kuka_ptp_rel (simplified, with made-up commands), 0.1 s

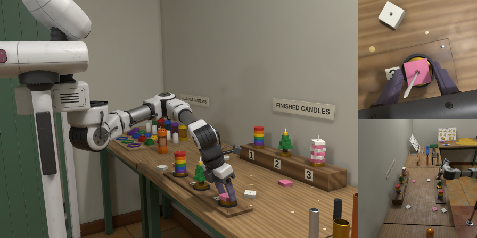R joints -33 100 96 128 107 84 -104, 653 -177 46, 37 5 -93, 14 -99 0, 52. Torso joints 578. Base. Camera 161 -1128 483, 32 93 -17, 94 -33 -3

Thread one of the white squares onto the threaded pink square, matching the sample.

PTP_REL {A1 -0.41, A2 0.81, A3 -1.49, A4 0.13, A5 -1.46, A6 0.33, A7 0.96}
GRIP(60.5)
